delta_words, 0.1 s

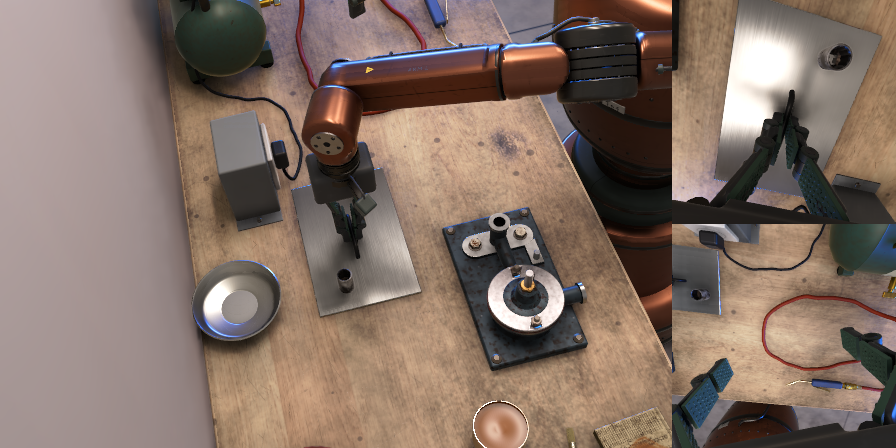R -110 887 1058, 0 100 0, -56 0 83, 138. L -104 1113 736, 0 100 0, -98 0 -21, 7. Camera 1146, -10 83 55, 99 12 0

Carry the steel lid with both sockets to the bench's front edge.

R right 0 L right 1 up 14 tipaway 0 close 7
